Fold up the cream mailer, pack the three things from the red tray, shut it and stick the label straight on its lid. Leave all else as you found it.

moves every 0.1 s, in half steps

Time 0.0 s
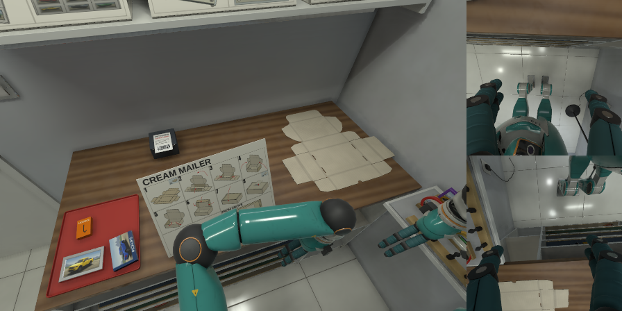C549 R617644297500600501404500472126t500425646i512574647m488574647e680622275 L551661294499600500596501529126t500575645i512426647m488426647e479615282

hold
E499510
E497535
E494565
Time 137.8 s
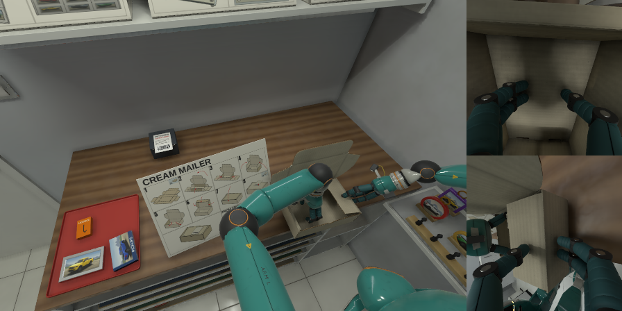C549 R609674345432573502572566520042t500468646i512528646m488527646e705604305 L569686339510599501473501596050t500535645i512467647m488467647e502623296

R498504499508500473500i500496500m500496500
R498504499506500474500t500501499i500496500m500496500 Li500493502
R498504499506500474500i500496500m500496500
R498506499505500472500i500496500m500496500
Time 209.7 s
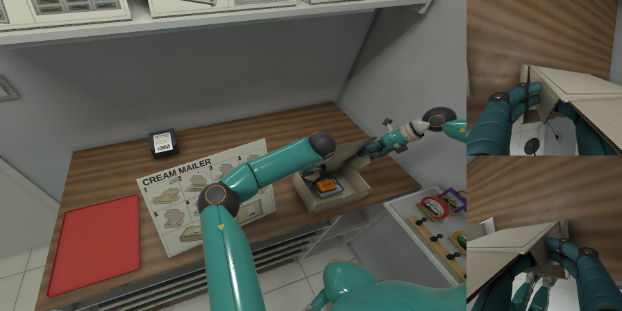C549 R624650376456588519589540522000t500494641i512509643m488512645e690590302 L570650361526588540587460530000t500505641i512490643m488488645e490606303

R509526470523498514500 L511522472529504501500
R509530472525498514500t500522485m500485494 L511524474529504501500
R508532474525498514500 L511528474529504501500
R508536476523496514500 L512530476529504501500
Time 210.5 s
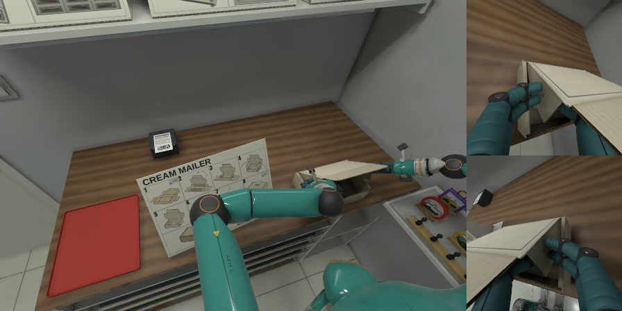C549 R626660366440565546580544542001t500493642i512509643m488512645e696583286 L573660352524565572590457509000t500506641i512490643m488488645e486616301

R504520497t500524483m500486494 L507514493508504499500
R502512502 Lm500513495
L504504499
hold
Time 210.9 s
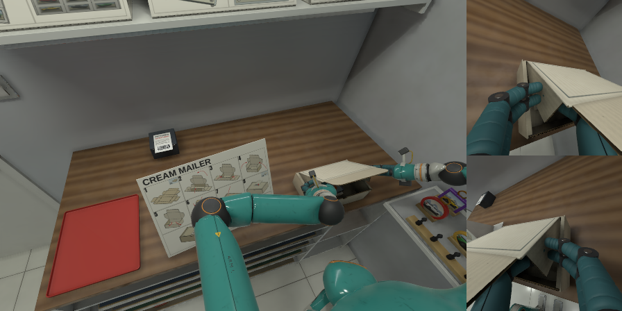C549 R626661366439563549579543544001t500492642i512509643m488512645e696583286 L573661351523562574590458507000t500506641i512490643m488488645e486618301

R500502502500500500500
hold
R500502502
Rt500525483m500487495
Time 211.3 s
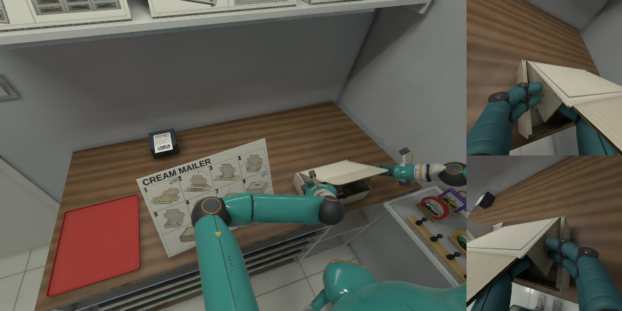C549 R626661366440562550579542544001t500493642i512509643m488512645e696583285 L573661351524563574590457507000t500506641i512490643m488488645e486618301

R500500502500500500500
hold
hold
hold
Rt500520487i500483491m500490496
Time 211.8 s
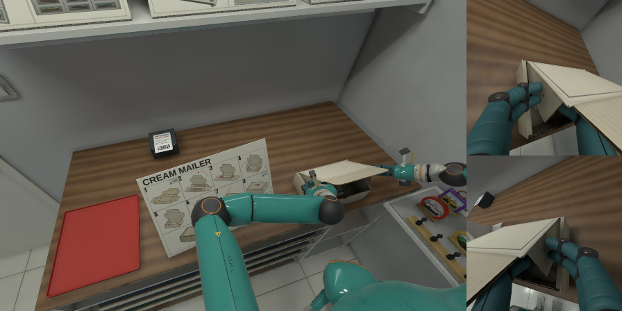C549 R627661366440562550580541544001t500493642i512509643m488512645e696583285 L573661352524563574590457507000t500507641i512490643m488488645e486618301

Rt500508496i500493497m500496499
Rt500499500i500501500m500501500 Lt500475483
R498502500t500498500i500502500m500502500
Rt500497500i500504500m500503500
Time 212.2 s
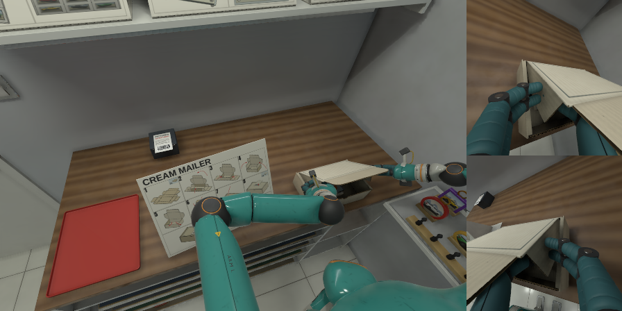C549 R627661366440563550580541544004t500491642i512509643m488514646e696583285 L573661352524563574590457507000t500506642i512490643m488488645e486618301

Rt500497500i500505501m500504500
Rt500492502i500508502m500505501 Lt500475482m500512495
Rt500491503m500506501
Rt500492502i500506502
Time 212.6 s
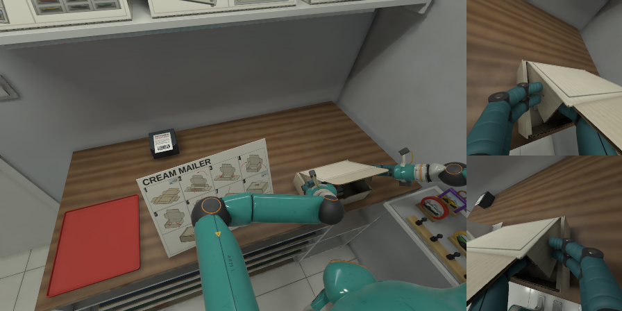C549 R626661366440562550579542544017t500484644i512516645m488520646e696583285 L573661352524563574590457507000t500506642i512490643m488488645e486618301

Rt500494502i500504502
Rt500495501m500501500
Rt500495501i500502501m500499500
Rm500499500
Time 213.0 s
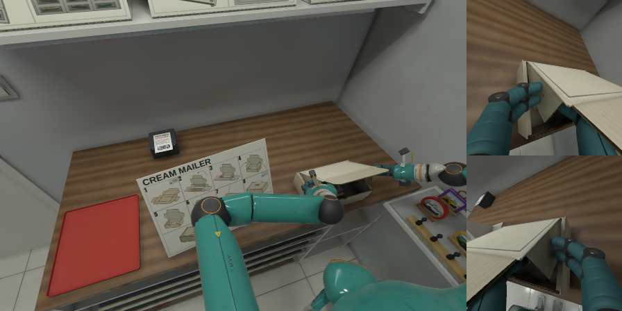C549 R626661366440562550579542544026t500478645i512520647m488522647e696583285 L573661352524563574590457507000t500506641i512490643m488488645e486618301

Lm500511496
R502500500
R513504483494496499500
R524506463493490497500
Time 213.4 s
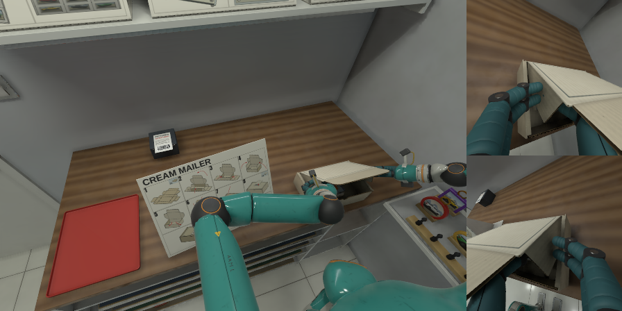C549 R628662363439564547579542545028t500476646i512521647m488521647e696582284 L573661352524563574590457507000t500506641i512490643m488488645e486618301

R530504454497488494500t500501500
R530502454497488492500t500502500
R538498473494494489500
R548496493493498483500
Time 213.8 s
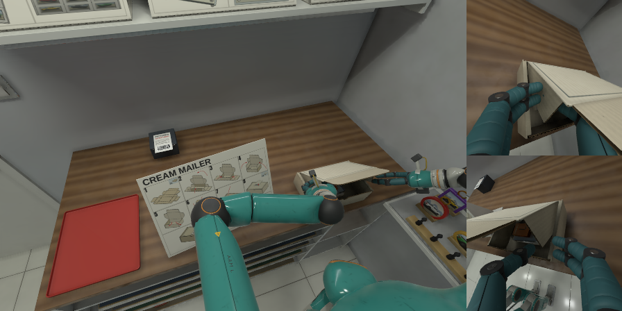C549 R636661355441569541579538549027t500477646i512521647m488521647e697578277 L573661352524563574590457507000t500506641i512490643m488488645e486618301

R554494505490500479500
R551492511490500479500t500497500i500504500m500503500
R533482535491492485500t500496500i500505500m500504500
R513472563492482491500t500497500i500503500m500503500
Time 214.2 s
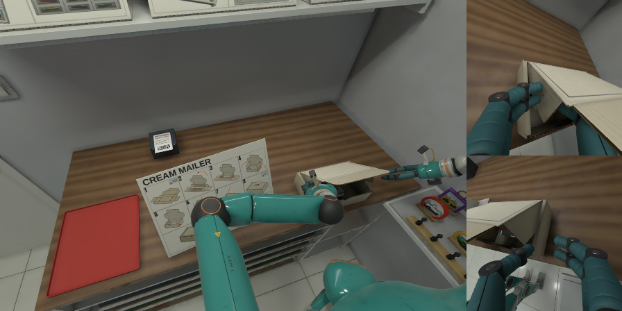C549 R645658360449579534581531550032t500475646i512524647m488524647e696575278 L573661351524563574590457507000t500506641i512490643m488488646e486618301

R501470575493476493500t500494500i500506500m500507500 Lt500474481m500511497
R493472576493474493500t500497500i500503500m500503500
R480474569493474493500t500492500i500509500m500509500
R469478563493476495500t500498500i500503500m500503500
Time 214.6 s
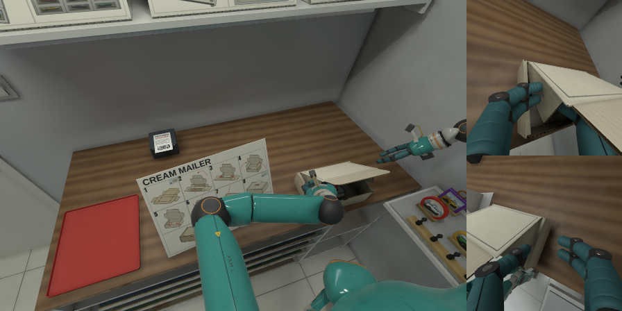C549 R642653376448583519571531563044t500469646i512530647m488530647e694587293 L573661351524563574590457507000t500506641i512490643m488488646e486618301

R462482560493476493500t500490500i500510500m500510500
R459482556493474493500t500497500i500503500m500503500
R444488537493476493500t500490500i500510500m500510500
R425496513493478493500t500498500i500503500m500503500
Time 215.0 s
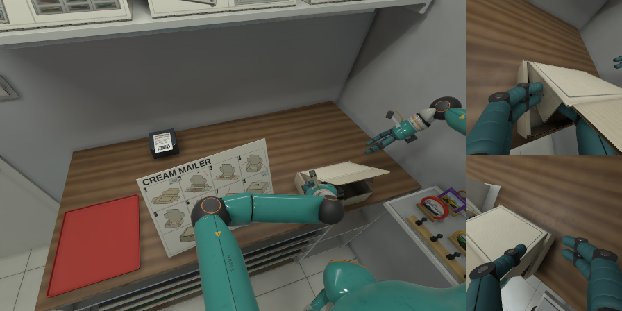C549 R632650385449586504561532573059t500461646i512538647m488537647e686598310 L573661351524563574590457507000t500506641i512490643m488488646e486618301

R412500496495480495500t500491500i500509500m500510500e460512548
R406504484495482495500t500497500i500503500m500503500e462504539
R405510479495484495500t500492500i500508500m500508500
R406514474495488497500
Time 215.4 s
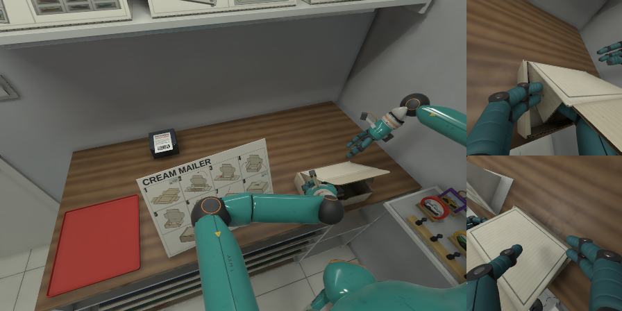C549 R612651382453588495552533579072t500455646i512544647m488544647e677600319 L573661351524563574590457507000t500506641i512490643m488488646e486618301

R409522470498492498500
R412528465 Lt500478485i500517492m500508497
R414532463 Lt500491495i500507497m500503499
R418532464 Lt500501500i500499500m500499500
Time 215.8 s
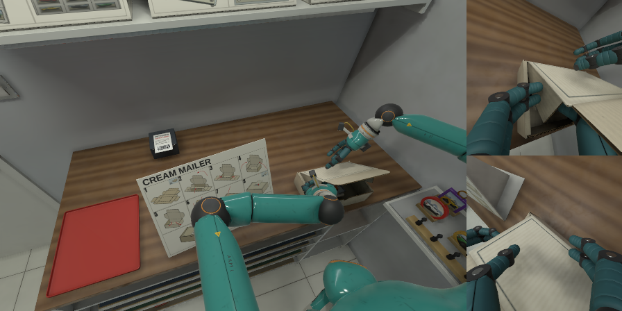C549 R592657374454588493550533580078t500452646i512547647m488547647e672603324 L573661351525563574590457507001t500507642i512490643m488487646e486618301

R447530477 Lt500502500i500498500m500498500
R482526493 Lt500503500i500496500m500497500
R500524500 Lt500504500i500495501m500496500
R502522500 L502502498t500509502i500492502m500493500
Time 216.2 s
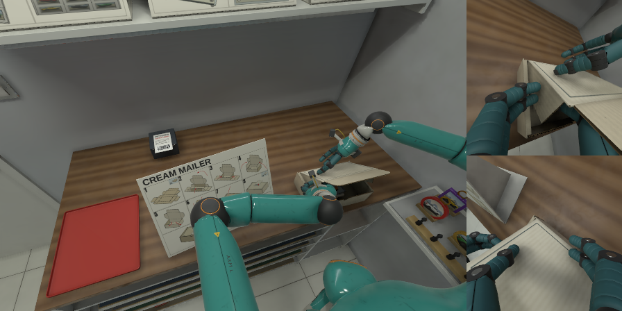C549 R587662372453588493550533580079t500451646i512547647m488547647e670606326 L573661351525563573590456506009t500511642i512486643m488483646e485618300

R502518500 L502500479498504500500t500511503i500493503m500494500
Rt500501500 L504498457496508503500t500512503m500495500
Rt500502500 L504496444495508505500t500510503
L504496444495508505500t500505501m500500501
